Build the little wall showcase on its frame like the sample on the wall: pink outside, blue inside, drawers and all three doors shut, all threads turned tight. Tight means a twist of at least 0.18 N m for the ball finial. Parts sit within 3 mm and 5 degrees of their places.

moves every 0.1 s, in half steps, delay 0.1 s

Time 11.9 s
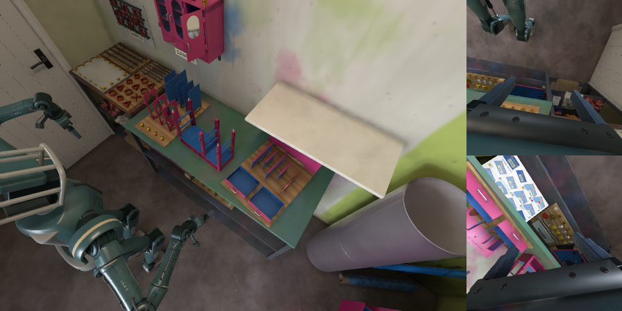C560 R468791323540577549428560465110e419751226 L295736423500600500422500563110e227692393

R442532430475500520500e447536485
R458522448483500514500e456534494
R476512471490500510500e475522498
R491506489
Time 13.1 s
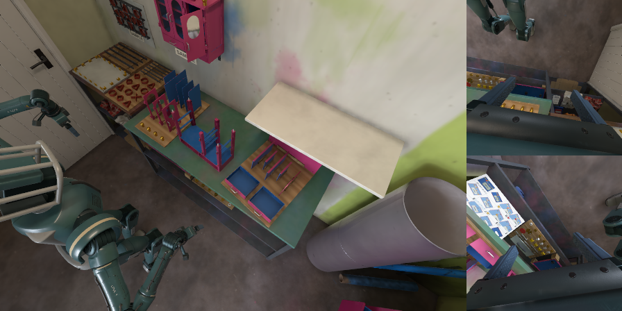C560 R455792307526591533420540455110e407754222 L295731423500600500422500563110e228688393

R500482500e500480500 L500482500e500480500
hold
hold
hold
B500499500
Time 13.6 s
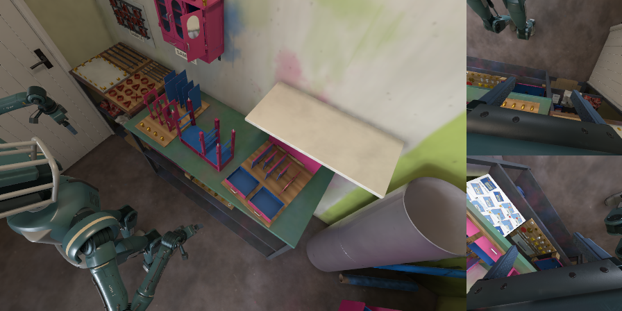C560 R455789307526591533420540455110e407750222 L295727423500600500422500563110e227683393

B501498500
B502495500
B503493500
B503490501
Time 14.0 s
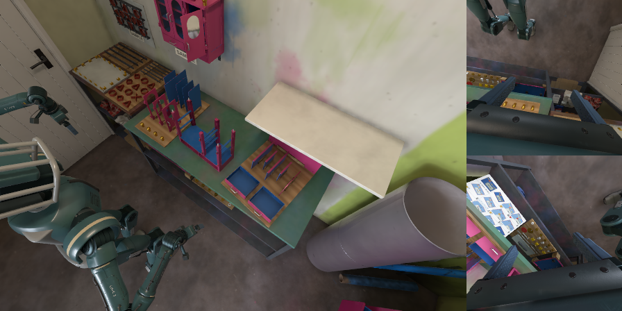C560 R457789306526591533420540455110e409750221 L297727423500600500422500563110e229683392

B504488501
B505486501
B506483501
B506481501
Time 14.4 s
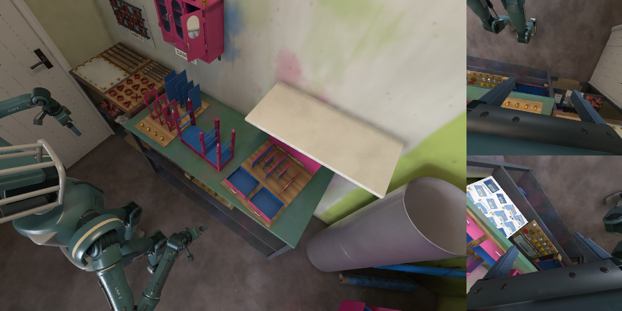C560 R462789305526591533420540455110e413750220 L302727421500600500422500563110e233683391

B507479501
B508478501
B508476501
B509474501
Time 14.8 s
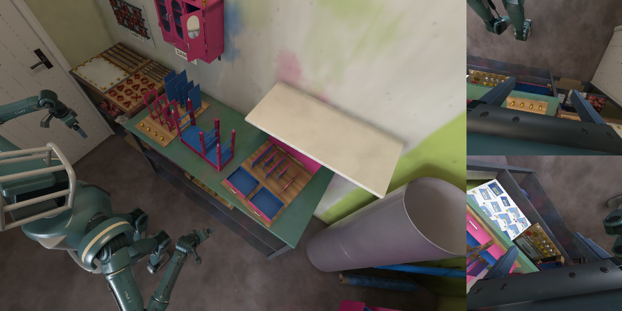C560 R472789302526591533420540455110e425750216 L312727417500600500422500563110e244683386

B510471501
B510470501
B510469501
B511467502
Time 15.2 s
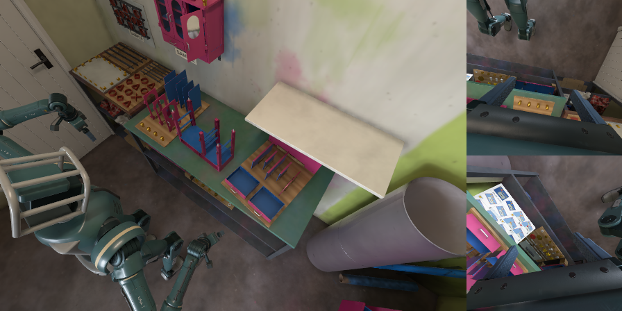C560 R485789297526591533420540454110e438750212 L324727412500600500422500562110e257683381

B512466502
B513465502
B513463502
B513462502
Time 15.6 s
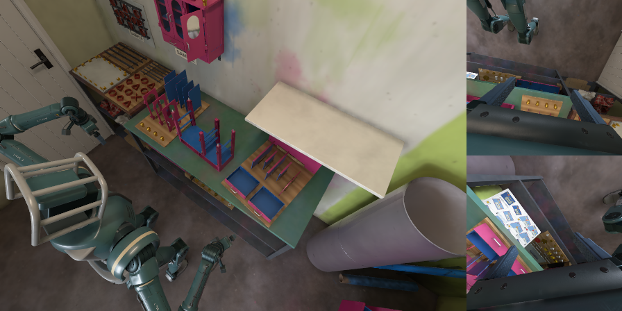C560 R498789294526591534421540454110e449750209 L337727408500600500421500562110e268683377

B513462501
B513461501
B513460502
B514460502
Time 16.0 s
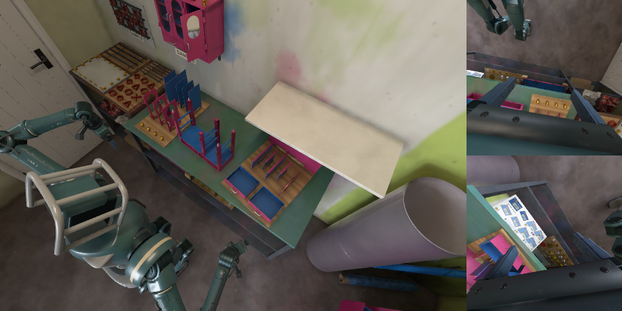C560 R515789289526591534421540453110e466750203 L353727402500600500421500562110e284683371

B514460502
B514459502
B514459502
B514459502
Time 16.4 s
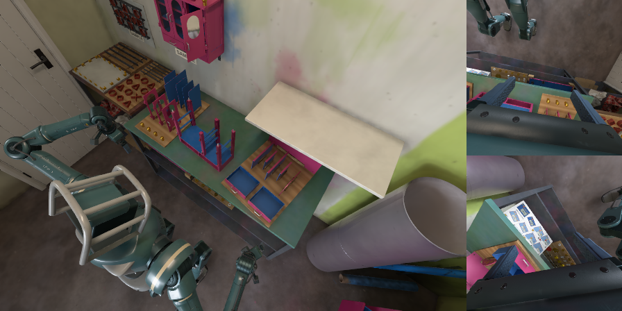C560 R533789283525591534421540453110e484750198 L370727396500600500421500561110e301683364

B514460502
B514460502
B514461502
B513461502
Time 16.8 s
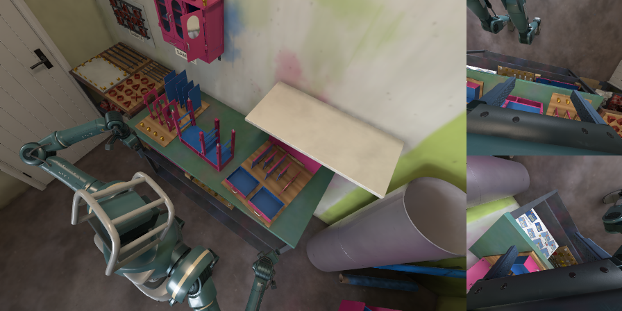C560 R552789278525591534421540452110e507750191 L389727389500600500420500561110e322683356

B513462502
B513462502
B513464501
B512465501
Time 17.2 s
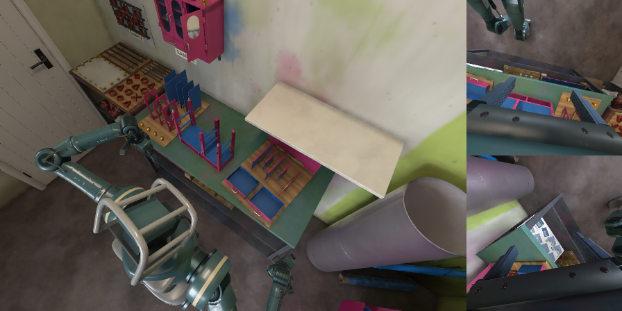C560 R567789274525591534422540452110e520750188 L403727384500600500420500560110e334683352

B511466502
B511467502
B511469501
B510471501
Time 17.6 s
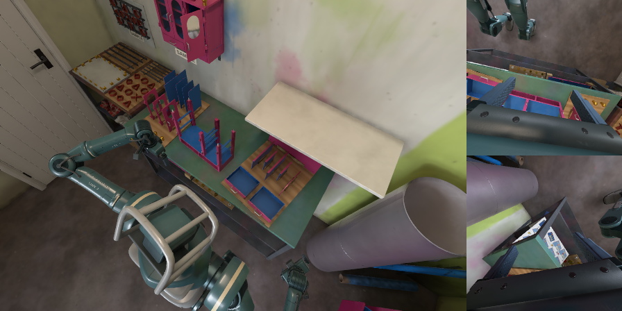C560 R583789269525591534422540452110e539750182 L419727379500600500420500560110e352683346

B509473502
B509474502
B508475501
B508478501
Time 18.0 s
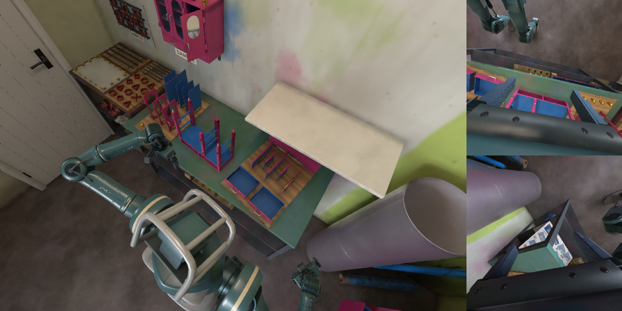C560 R594789266525591534422540451110e550750179 L429727375500600500420500559110e363683341

B507480501
B506482501
B505484500
B505487500
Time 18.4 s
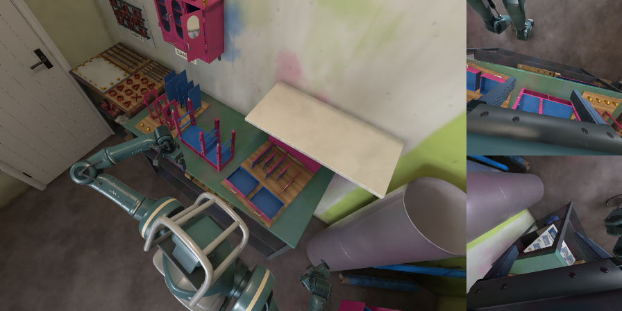C560 R602789264525591534422540451110e557750177 L436727373500600500419500559110e370683339

R499500501 B504489500
B503491501
B502493501
B501496500
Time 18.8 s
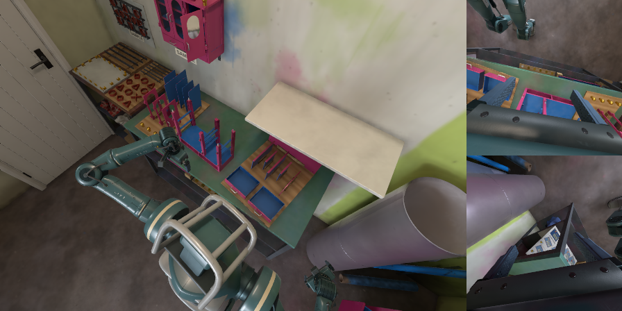C560 R607789263525591535422540451110e563750176 L441727371500600500419500559110e375683337

hold
hold
hold
L503500500499500499500
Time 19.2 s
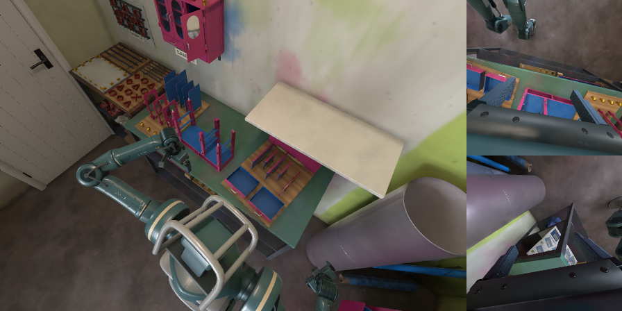C560 R607789263525591535422540451110e563750175 L441727371500600500419500559110e375683337

L509502497497498494500
L517506495495496488500
L529510493491496481500e494516505
L540512490487494474500e493520507
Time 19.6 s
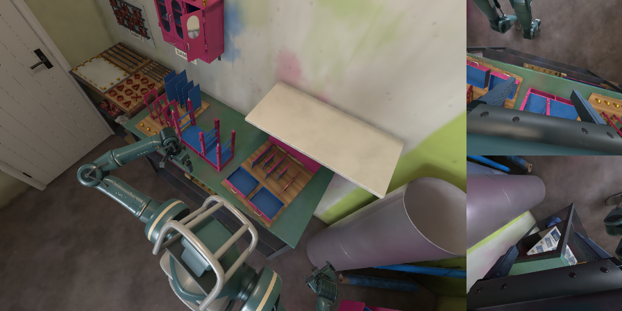C560 R607789263525591535422540451110e563750175 L444728370506600497419507558110e375684338

L551508488483490467500e491528511
L561504484477488461500e492536515
L573498481472486455500e492544518
L583490480468482451500e494552522
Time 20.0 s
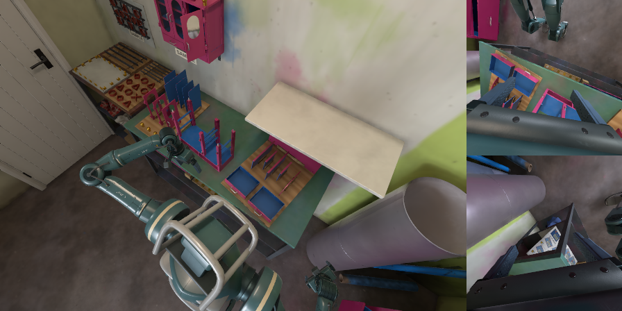C560 R607789263525591535422540451110e563750175 L456730367532593484420536549110e374690340

L590478482461478446500e496556525
L593464485454476445500
L595450491447474443500
L595438496438474443500
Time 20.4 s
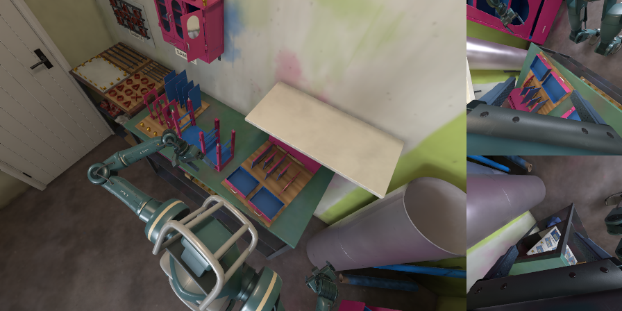C560 R607789263525591535422540451110e563750175 L475724364568565468437575519110e373701346

L590428506431474444500
L587422520423472449500
L582422533415472456500e535572547
L580432545408476463500e545562548
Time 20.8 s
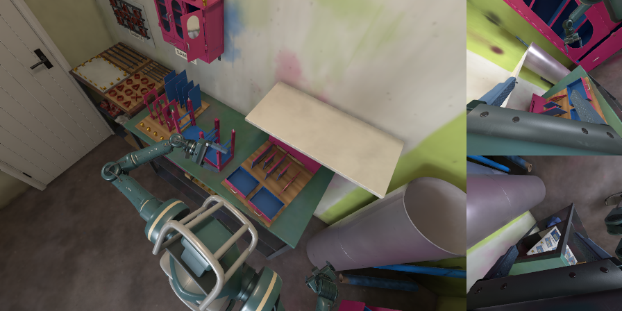C560 R607789263525591534422540451110e563750175 L495709366592514463472588462110e377716354

L580446554403478470500e552554547
L583466557400482478500e561554547
L587488555399484488500e566548545
L593508547402486498500e573538544
